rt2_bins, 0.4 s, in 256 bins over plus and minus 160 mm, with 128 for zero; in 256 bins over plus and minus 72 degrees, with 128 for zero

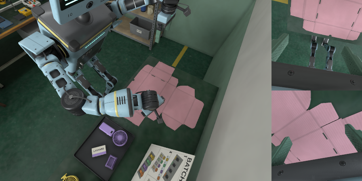R 662 -112 900, 7 32 -94, -34 -88 -33, 110. L 515 174 1147, 0 0 -100, 0 -100 0, 110. Base. Camera 723 -425 1596, -26 44 -86, 84 55 2

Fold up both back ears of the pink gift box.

0 127 106 123 110 129 148 0 128 128 128 128 128 128 0 128 128 128
